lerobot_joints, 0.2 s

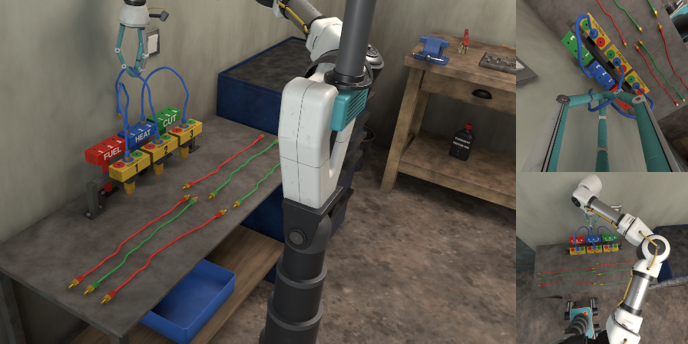R joints 109 35 -102 84 102 -88 -60, 676 -204 361, 7 0 -100, -30 95 -2, 0, tips 0 -4 200, 5 3 201, -4 4 201. Torso joints 446. Base. Camera -290 876 929, 38 -76 -53, -87 -49 8
{"j1.pos": 109.2, "j2.pos": 34.6, "j3.pos": -101.9, "j4.pos": 83.6, "j5.pos": 102.3, "j6.pos": -88.3, "j7.pos": -60.2, "grip.pos": 0, "thumb_x.pos": 0.0, "thumb_y.pos": -3.7, "thumb_z.pos": 200.2, "index_x.pos": 4.7, "index_y.pos": 2.8, "index_z.pos": 200.7, "middle_x.pos": -3.7, "middle_y.pos": 3.5, "middle_z.pos": 201.1, "t1.pos": 445.5, "forward.pos": 0.0, "left.pos": 0.0, "turn_left.pos": 0.0}

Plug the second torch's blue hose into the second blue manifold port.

{"j1.pos": 109.7, "j2.pos": 34.6, "j3.pos": -101.7, "j4.pos": 83.9, "j5.pos": 102.5, "j6.pos": -88.8, "j7.pos": -59.6, "grip.pos": 9, "thumb_x.pos": 0.0, "thumb_y.pos": 10.6, "thumb_z.pos": 194.9, "index_x.pos": -13.8, "index_y.pos": -7.6, "index_z.pos": 192.4, "middle_x.pos": 14.3, "middle_y.pos": -8.3, "middle_z.pos": 192.6, "t1.pos": 445.5, "forward.pos": -0.2, "left.pos": 0.1, "turn_left.pos": 0.0}
